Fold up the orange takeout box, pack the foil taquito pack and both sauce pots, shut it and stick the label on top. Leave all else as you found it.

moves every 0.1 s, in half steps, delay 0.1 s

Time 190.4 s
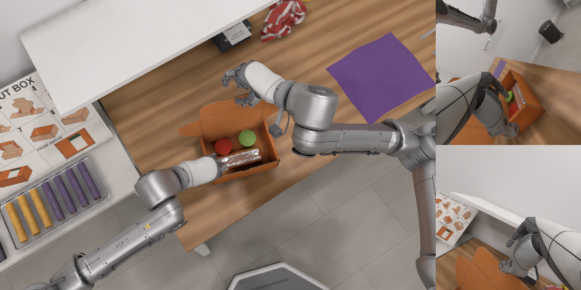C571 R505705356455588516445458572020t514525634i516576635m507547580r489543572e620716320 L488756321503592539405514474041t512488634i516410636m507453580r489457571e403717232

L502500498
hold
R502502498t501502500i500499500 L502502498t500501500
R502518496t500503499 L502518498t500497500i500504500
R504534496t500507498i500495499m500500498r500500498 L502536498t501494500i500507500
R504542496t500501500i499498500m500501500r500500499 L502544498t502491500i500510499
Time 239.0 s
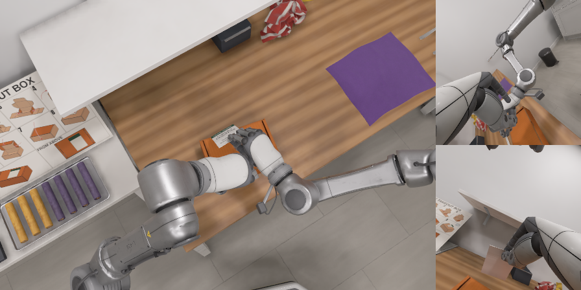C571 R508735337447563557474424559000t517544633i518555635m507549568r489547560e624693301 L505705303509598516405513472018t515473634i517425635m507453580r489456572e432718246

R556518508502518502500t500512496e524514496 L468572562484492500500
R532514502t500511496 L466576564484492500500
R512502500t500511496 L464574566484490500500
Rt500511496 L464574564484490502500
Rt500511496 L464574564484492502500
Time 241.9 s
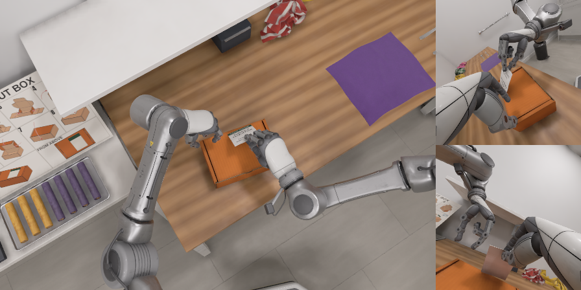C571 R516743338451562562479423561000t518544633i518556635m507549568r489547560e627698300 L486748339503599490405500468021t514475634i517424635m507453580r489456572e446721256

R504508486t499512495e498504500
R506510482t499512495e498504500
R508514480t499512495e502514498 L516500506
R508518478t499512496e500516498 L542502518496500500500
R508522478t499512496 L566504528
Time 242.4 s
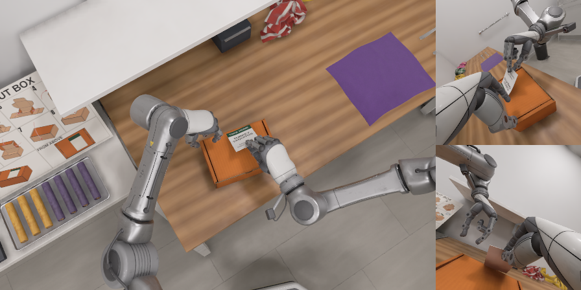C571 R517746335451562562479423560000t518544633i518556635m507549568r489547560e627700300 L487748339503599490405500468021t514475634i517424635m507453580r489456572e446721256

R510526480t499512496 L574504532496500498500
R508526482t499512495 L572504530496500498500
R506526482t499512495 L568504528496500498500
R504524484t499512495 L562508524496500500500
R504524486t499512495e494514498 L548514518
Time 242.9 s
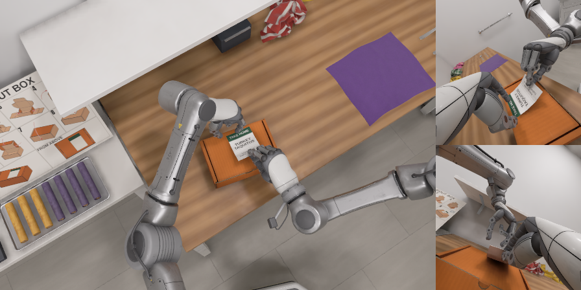C571 R519753330451562562479423561000t518544633i518556635m507549568r489547560e627706299 L504750347505599485405500468021t514475634i517424635m507453580r489456572e460718266

R502522488t499512496 L532520512
R502520490t499512496 L516528504
R502514492t499512496 L506532498504500500500
R502506496t499512495 L500530496
R500500498t499512495 L498524496
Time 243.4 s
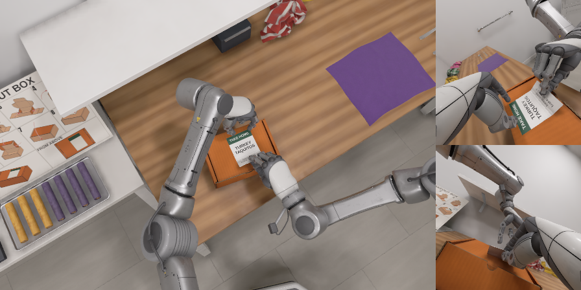C571 R520759328451562562479423561000t518544633i518556635m507549568r489547560e626710298 L512756350504599484405499468021t514475634i517424635m507453580r489456572e468718268

Rt499512495 L500518498
Rt499512496 L500514498
Rt499512496 L500510496
Rt499512496 L500506494
R498498498t499512495 L500506492i499499500
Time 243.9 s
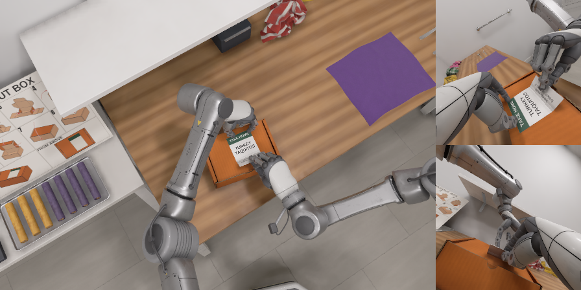C571 R520759328451562562479423561000t517544633i518555635m507549568r489547560e626710298 L512761351505599485405500468021t514475634i517424635m507453580r489456572e468721268

R498498500t499512495 L502506486498498500500
Rt499512495 L506508478496498498500
Rt499512495 L508508472494500498500
Rt499512496 L508508470492500498500
Rt499512496 L508508470490500496500
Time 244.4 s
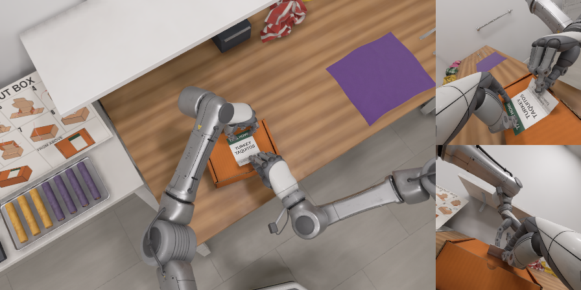C571 R520759328451562562479423561000t518544633i518555635m507549568r489547560e626710298 L513761348505599484405500467021t514475634i516423635m507453580r489456572e467723266

Rt499512496 L506510470492500496500t500501501i500500501
R498498500t499512495 L506512474494500498500
Rt499512495 L504516482
Rt499512495 L502518488
Rt499512496
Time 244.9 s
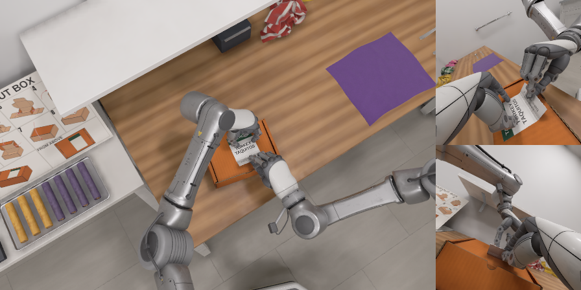C571 R520759328451562562479423561000t518544633i518555635m507549568r489547560e626710298 L514761343506598480406499467021t514475634i516423636m507453580r489456572e465726264

Rt499512496 Lt500502500
Rt499512496
Rt498512495
Rt499506498i501494498
Rt500499500i500499500 L498520492i501500499
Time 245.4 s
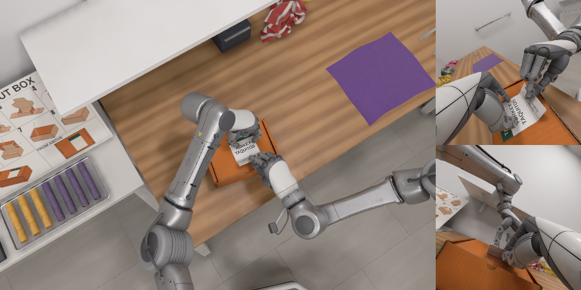C571 R520759328451562562479423561000t518544633i518556635m507549568r489547560e626710298 L515761342507598480406500467021t514475634i516424636m507453580r489456572e465726264

R500494500i500501500
R498492500t500499500
R498492500i500502500 Lt500501500
R500494498t500500499 Lt500493499i500507499m500500498r500500498
R500492498t499496499i499506500m500500501 Lt501486497i501515497m500500496r500500497
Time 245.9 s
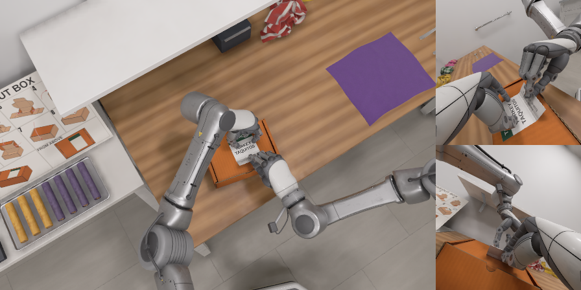C571 R520758329451562562479423561000t517541634i518557635m507549568r489547560e626709298 L514761342506598480405499467021t514475634i517423635m507453580r489456572e465726264

R500492498t499491500i499510500m500500502r500498505 Lt501481496i502519496r500500497
R502492496t498491500i498510500m500498507 Lt501482496m500500497r500500497
R502494492t499493499m500499505r500499506 Lt500490499i500503500m500500497r500500497
R504496490t499496499i499503500m500499507r500499506 Lt498513503i498483504m500500502r500500503
R504498486m500500506r500499505 Lt496519504i497481504m500500502
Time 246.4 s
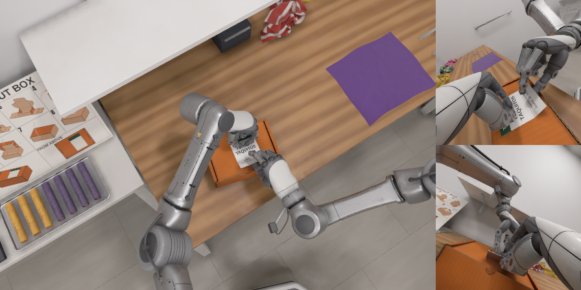C571 R520757328451562562479423560012t515529634i517568635m507547573r489545565e627709298 L514762342506598479406499467000t517460630i519441631m507453575r489456567e464726264

R504496484t500501500m499500506r500499504 Lt496523504i497478504
R506494480t500503500m499500502r500499502e500494502 L498514496t496524504i497478504m500500502
R506494478t501504500m500500501 Lt495526504i497476504m500500502
R506494478t501504499 Lt496523503i498481503m500500502
R506494476t501505499m500500501 Lt496520502m500500502
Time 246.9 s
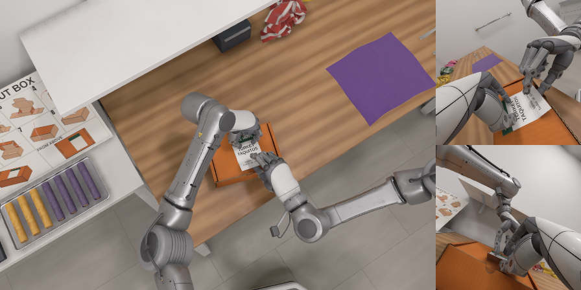C571 R521757326451561562480423560015t515527635i516569635m507547579r489543571e627709299 L515761342507598480405500467018t515472634i516424635m507453579r489456571e465726264

R508494476t501505499 Lt497516501
R510494474t501505499 Lt498513500i499495500
R510492470t501505499 Lt498511500i499504500
R508492470 Lt499508500i499506499
Rt501503499 Lt499504500i499509499
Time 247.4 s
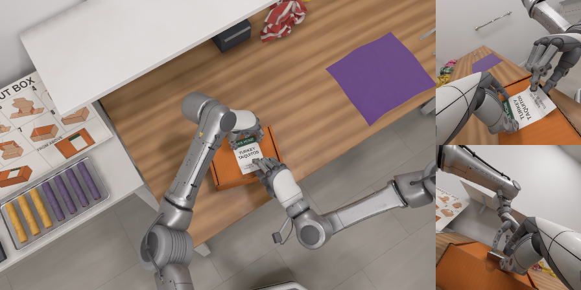C571 R522757321451561562480423560011t515530635i516569635m507547580r489543571e628711298 L515761342506598479406499467035t513484635i516412637m507453581r489456571e465726264

Rt500500501 Lt500502500i500510499
R498502502 Lt500501500i501510499
Rt500499500 Lt500498500i501511499
Lt501496500i501511498
Lt501494500i501512498
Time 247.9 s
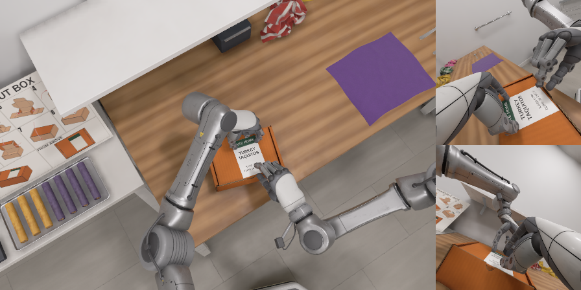C571 R523756319451562562479423560009t516532635i516569635m507547580r489543571e629711298 L515761342506598480406499467033t513484635i516417636m507453581r489456571e465726264

R514506488492504496500t500497500i500503500e506494500 L500516498500508498500t501493500i501513498
R536516470484512490500e514498498 L506510502502518498500t501491500i501514498
R548522460480516488500e522510494 L508508502502518498500t502489500i502515498
R552526460478516488500e522514492 Lt502488499i502514498
R542530470482512492500e518514492 L500508496t502488499
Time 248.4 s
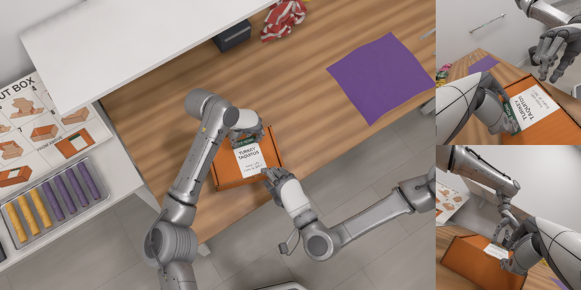C571 R529759314458569558480430568013t515530634i517571635m507547580r489543571e631711297 L516761343504598480403499475029t513483635i515421635m507453581r489456571e468724266

R526538480488508494500 Lt502487499i502512498
R512546494494506496500 L500508484502502498500t502489499
R502548504 L504508470506502500500t502490499
R496536512e494514498 L506508460
R494520516 L506508458t501495499
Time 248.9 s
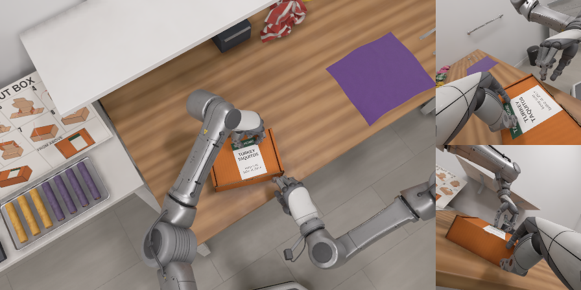C571 R536769310465577554482438576013t515529634i517571635m507547580r489543571e634717295 L517761341503598482403499477017t515473634i516426635m507453581r489456571e466726265

R496508514i499504501 L508508456t501495499i502508499
R498506512498500498500i498510502 L512508452t501497499i502506499
Ri498517504 L514508450t500499500i501503500
Ri497522505 L518510448t500501500i501499500
Ri496528505 L520510446t500502500i501494501
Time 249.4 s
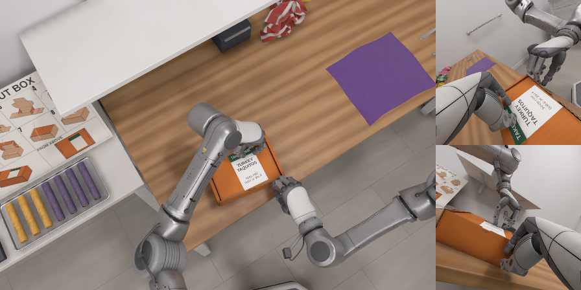C571 R536771311465576555482437576005t515529634i519555631m507547580r489543571e633718295 L517761333503599485403499474010t515470633i517434633m507453581r489456571e460732259

Ri496532506 L522510446t499502500i500490502
Ri495537506 L524510448498506496500t500502500i500485503
R494500508i498523501 L508508468504502500500i499493502
Ri499515500 L504506478t500502501i499496501
Ri499510500 Lt500503501i499499500
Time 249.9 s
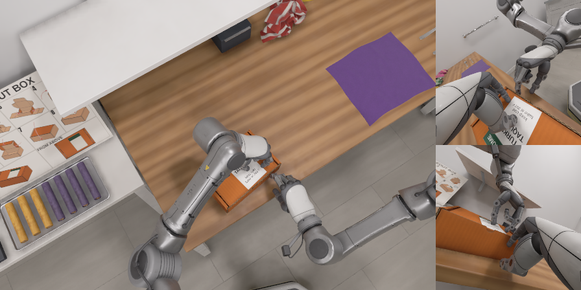C571 R536773313466577554481438576018t515529634i515580636m507547580r489543571e633718295 L521762324502599486403499476018t515473633i517424635m507453581r489456571e456738254

Ri500505500 L500496494500500498500
Ri500502501 L498486498
Ri500497501 L498482498
Ri500493500
Ri501491500
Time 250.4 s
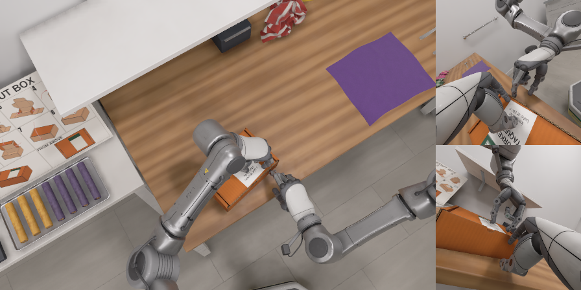C571 R535772313466577554481438577021t515529634i515586637m507547580r489543571e633717295 L521760323503599487403500476021t514476634i517423635m507453581r489456571e456738254

Ri501489499
Ri501491499
hold
hold
R500498496
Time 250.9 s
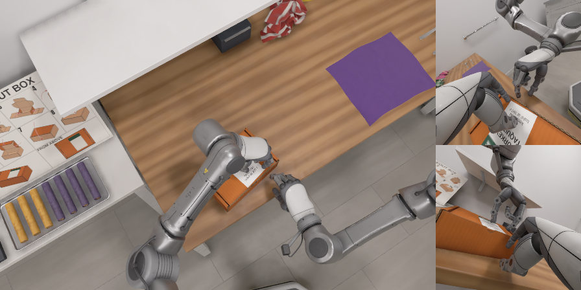C571 R535772313466577554481438577014t515529634i516573636m507547580r489543571e633717295 L521759323503599487403500476021t514476634i517423635m507453581r489456571e456737254

L498498498
hold
R498500498
hold
R502492494t500497500i500502500 L498492496t500502500i500497500
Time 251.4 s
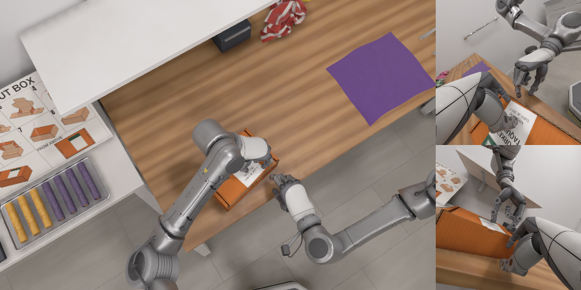C571 R535772313466577554481438577014t515529634i516573636m507547580r489543571e633718295 L521759323503599487403500476021t514476634i517423635m507453581r489456571e455737254

R508472484t499494500i500506500 L494472490t499506500i500494500
R514452476t499491500i500509500e512476504 L484452482t499509500i500491500
R524438480t498489500i499511500e522462504 L470444468t498511500i499490500
R534434492t498489500i499511500e534450502 L458446456t498511500i499489500
R546432508t498489500i500511500e554442496 L448452448t498511500i500489500
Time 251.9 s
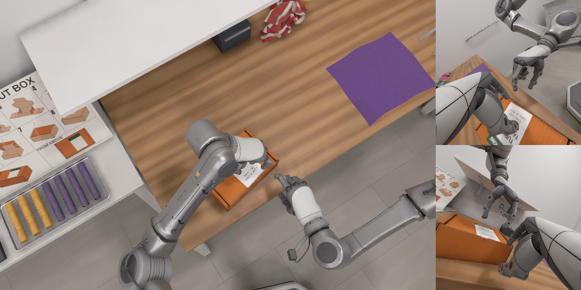C571 R539763310466577554481438576030t513519634i516584636m507547580r489543571e636713296 L516750318503599487403500476037t513486634i516413635m507453581r489456571e452735253

R554428518t498489500i500511500e568432490 L442454442t498511500i500489500
R562426526t498489500i500511500e576424482 L438454440t499509500i501491500
R564424530t498490500i500509500e582418474 L438452440i500495500
R564424532e584422464 L438452440e470490480
R558432528e574432462 L446458446e454478466
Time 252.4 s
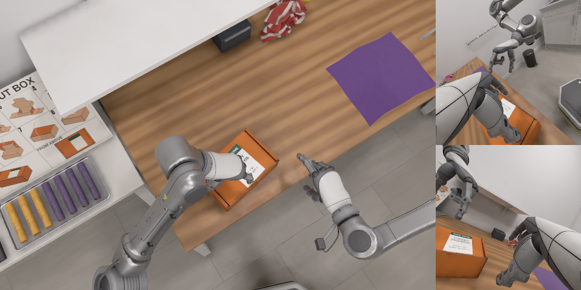C571 R553744316466577553481439577056t511502634i516600636m507547580r489543571e653696292 L501739304503599488403500476058t510500634i516399635m507453581r489456571e438733244

R534460516 L468476466
R512484504
R500500500
hold
hold
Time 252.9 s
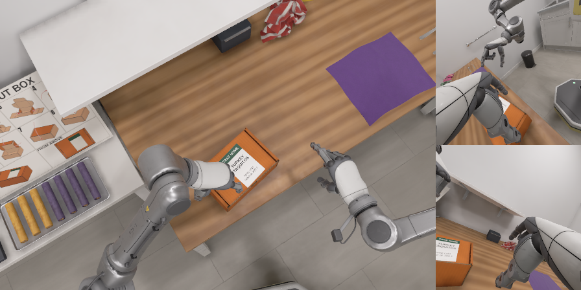C571 R559738319466577553481439577058t510500634i516601636m507547580r489543571e663686287 L496735299503599487403500476058t510500634i516398635m507453581r489456571e431730239

hold
hold
R500498496 L500496496
hold
hold
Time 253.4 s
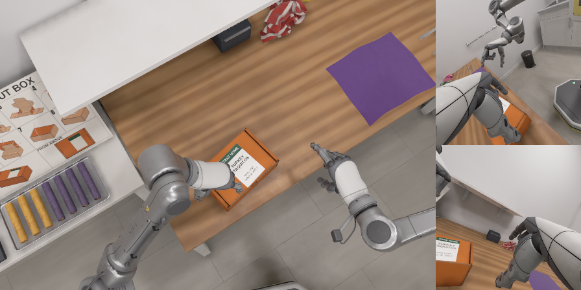C571 R559737319466577554481438577058t510500634i516601636m507547580r489543571e663686287 L496734298503599487403500476058t510500634i516398635m507453581r489456571e431730239

L518514508502488506500
L534528520506478514500
L546534526508472518500
L548534526510472518500
L548536526510470518500
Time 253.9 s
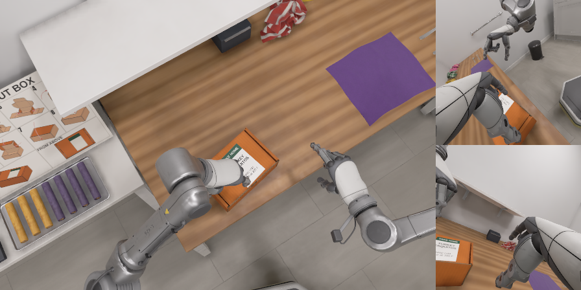C571 R559737319466577554481438577058t510500634i516601636m507547580r489543571e663686287 L502740303495599490408492462058t510500634i516398635m507453581r489456571e434731241

L546536524510470516500
L542534524510472516500
L540536522510474516500
L534538518508478514500
L528540514506484510500
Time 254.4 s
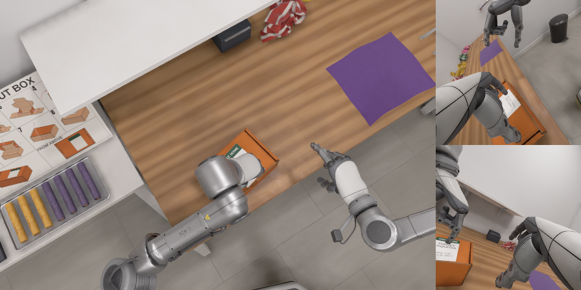C571 R560737319466577554481438577058t510500634i516601636m507547580r489543571e663686287 L513750310482598494423482439058t510500634i516398635m507453581r489456571e444735247

L518542508504490506500
L510542504504492504500
L504534500
L502522498
L500512498
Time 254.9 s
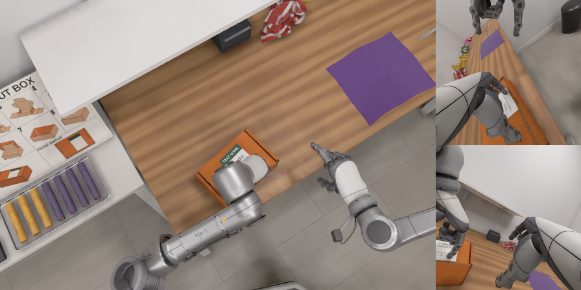C571 R560737319466577554481438577058t510500634i516601636m507547580r489543571e663686287 L515759312479598495428481434058t510500634i516398635m507453581r489456571e447739246

L498506500
L492506504
L484506512
L474506522i500498500
L466506528
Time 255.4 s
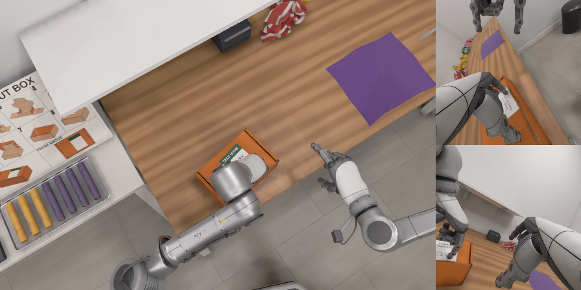C571 R560737318466577554481438576058t510500634i516601636m507547580r489543571e663686287 L514760314480598496427482434058t510500634i517399636m507453581r489456571e446740246

L460506532i499499500
L460506532
L458506532i498501500
L458506532
L458506534i497503500
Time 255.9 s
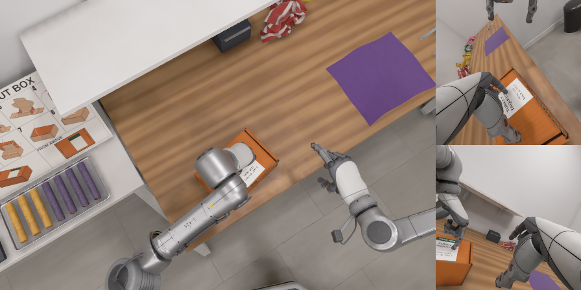C571 R560737318466577554481438576058t510500634i516601636m507547580r489543571e663687287 L506759322481598496427483434060t510500634i517396635m507453581r489456571e444737246

L460506532
L466506528i498504500
L470506522
L480506512i499503500
hold
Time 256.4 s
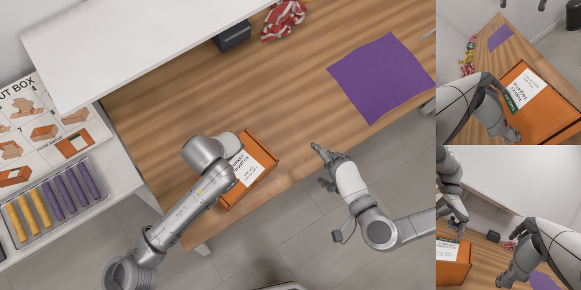C571 R560737318466577554481438576058t510500634i516601636m507547580r489543571e663687287 L498759329481598496427483434059t510500634i516398635m507453581r489456571e443734247

hold
hold
L488506504
L484506508i499503501
L484508510
L486508506
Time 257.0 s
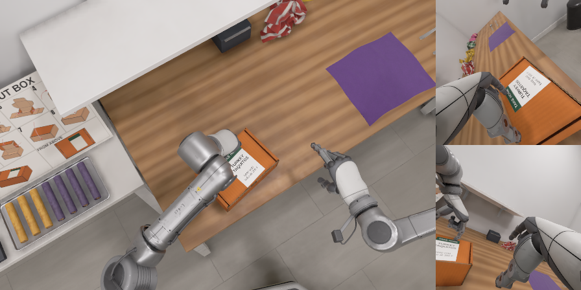C571 R560737318466577554481438576058t510500634i516601636m507547580r489543571e663686287 L497759331480598496427483434058t510500634i516399635m507453581r489456571e443733248

L490508502
L492506500i500501501
L494496500
L494482496i500501500
L496456488500500502500
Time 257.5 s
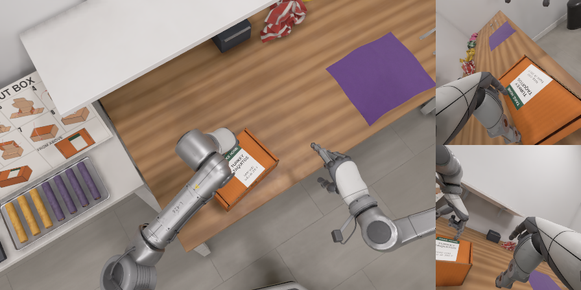C571 R559738319466577554481439577058t510500634i516601636m507547580r489543571e663687287 L495758331480598496427482434058t510500634i516400636m507453581r489456571e442731248

L498430476502500498500i500499499
L494422458504500494500
L484428442506500492500i500498500e466496474
L474440426510500488500
L465446412512500486500
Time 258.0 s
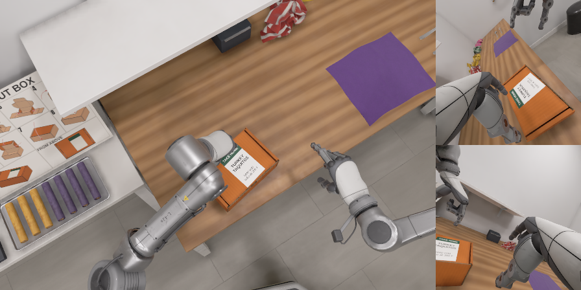C571 R560737319466577554481438577058t510500634i516601636m507547580r489543571e663687287 L493742323484599500426488433058t510500634i516398636m507453581r489456571e437728246

L461448402514500482500
L463452402514500484500
L476470434508500488500
L492488474
hold
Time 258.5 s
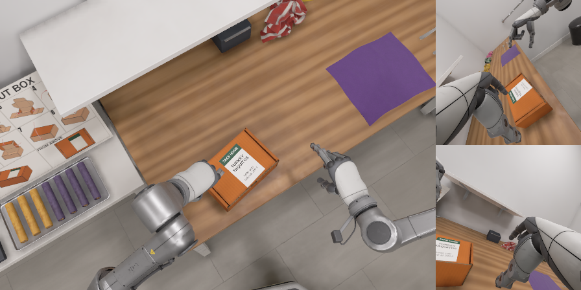C571 R559737318466577554481438576058t510500634i516601636m507547580r489543571e664687287 L486732303496599511426504433059t510500634i516398636m507453581r489456571e423732226

hold
hold
hold
hold
hold
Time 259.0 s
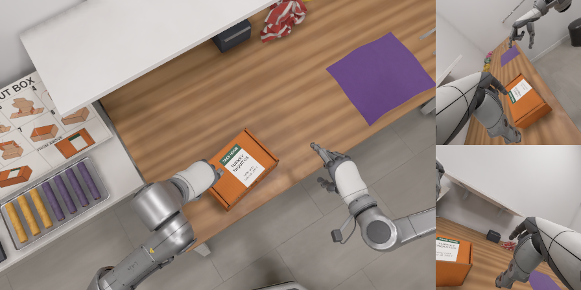C571 R559737318466577554481438576058t510500634i516601636m507547580r489543571e663687287 L486732304496599510426504433059t510500634i516398636m507453581r489456571e423731227

L500498498
hold
hold
hold
hold
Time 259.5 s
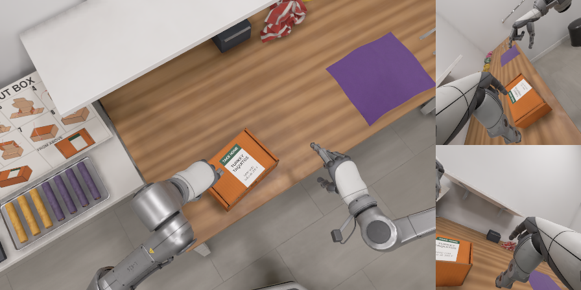C571 R559737319466577554481438577058t510500634i516601636m507547580r489543571e663687287 L486732303496599510426504433059t510500634i516398636m507453581r489456571e423731227

hold
hold
hold
hold
hold
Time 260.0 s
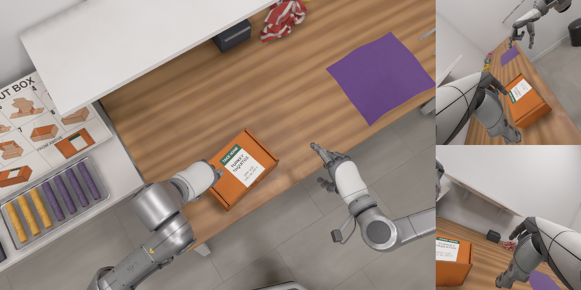C571 R559737319466577554481438577058t510500634i516601636m507547580r489543571e663687287 L486732303496599510426504433059t510500634i516398636m507453581r489456571e423731227

done
